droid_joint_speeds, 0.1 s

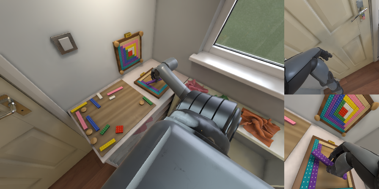R joints -19 35 26 109 35 -67 10, 407 -587 77, -1 0 -100, 92 -40 -1, 17, tips 17 31 123, 25 65 124, 6 64 124, -13 42 57. L joints 1 45 24 118 49 -90 5, 495 472 236, 0 0 -100, -100 0 0, 96, tips 17 13 122, 29 -106 123, 6 -107 125, -18 -107 121. Torso joints 690. Base. Head -50 51. Camera 99 -59 639, 40 -49 -78, -77 -64 0

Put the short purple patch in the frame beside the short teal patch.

[-0.11, 0.28, 0.22, -0.33, 0.86, 0.14, -0.99, 0.98, 0.000, 0.000, 0.000, 0.000, 0.000, 0.000, 0.000, 0.000, 0.000, 0.000, 0.000, 0.000, 0.00, 0.00, 0.00, 0.00, 0.00, 0.00, 0.00, 0.00, 0.000, 0.000, 0.000, 0.000, 0.000, 0.000, 0.000, 0.000, 0.000, 0.000, 0.000, 0.000, 0.000, 0.000, 0.000, 0.00, 0.00, 0.00]
